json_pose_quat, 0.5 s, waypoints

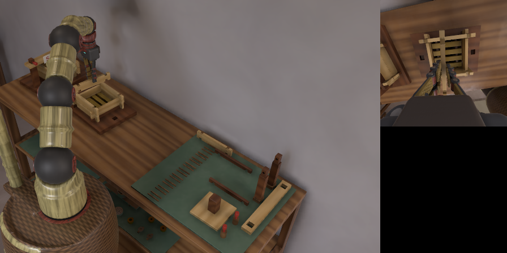R 597 513 988, -1 -1 -100, -14 -99 1, 11. Base. Camera -428 -868 2161, 60 45 -66, 64 -77 5
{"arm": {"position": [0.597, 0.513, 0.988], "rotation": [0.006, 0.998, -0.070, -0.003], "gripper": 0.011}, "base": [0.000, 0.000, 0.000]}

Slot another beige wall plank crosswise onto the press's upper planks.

{"arm": {"position": [0.610, 0.567, 0.956], "rotation": [0.001, 0.999, -0.035, -0.002], "gripper": 0.007}}
